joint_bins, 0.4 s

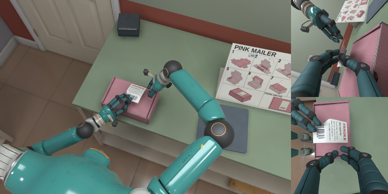R joints 108 57 -88 87 117 -64 48, 544 -87 159, 0 38 -93, 100 -2 -1, 4, tips 0 -11 145, 12 10 147, -12 10 146. L joints 22 24 -37 124 -27 -28 64, 476 -4 137, 84 -55 5, -14 -29 -95, 0, tips 0 5 145, 12 -6 146, -12 -9 146. Torso joints 448. Base. Camera 14 -275 1232, 41 17 -90, 34 -94 -2

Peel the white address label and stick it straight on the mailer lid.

128 128 128 128 128 128 128 8 128 128 128 128 128 128 128 128 128 129 128 128 127 128 128 128 0 128 128 128 128 128 128 128 128 128 128 128 128 128
